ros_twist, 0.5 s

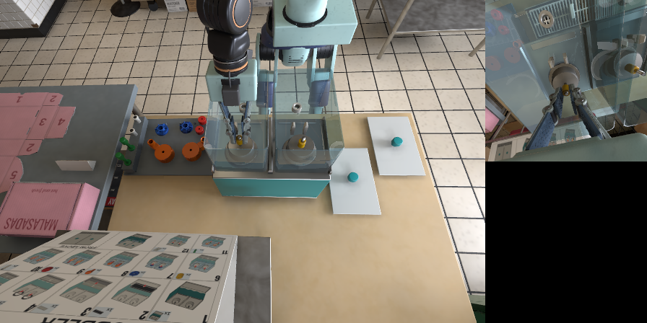R 528 -202 281, 25 0 -97, 1 100 1, 17. Base. Camera 827 -144 780, -41 -8 -91, -4 100 -7

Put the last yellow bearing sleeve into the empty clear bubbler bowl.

twist: {linear: {x: 0.000, y: -0.002, z: -0.030}, angular: {x: 0.00, y: 0.00, z: 0.00}}
gripper: {position: 0.000}
cmd_vel: {linear: {x: 0.000, y: 0.000}, angular: {z: 0.000}}
